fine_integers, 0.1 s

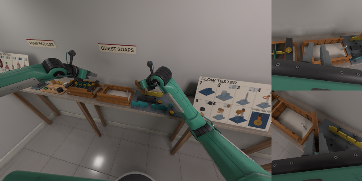R 618 4 986, 58 40 -71, 56 -83 0, 11. L 637 324 1043, 75 -35 -57, -42 -91 0, 18. Base. Camera 139 8 1350, 76 6 -65, 8 -100 0
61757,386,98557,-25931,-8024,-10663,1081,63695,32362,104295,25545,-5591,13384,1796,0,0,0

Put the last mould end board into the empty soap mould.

62337,3965,98555,-26995,-5960,-11080,0,63697,32381,104290,25541,-5597,13385,1796,0,-9,0
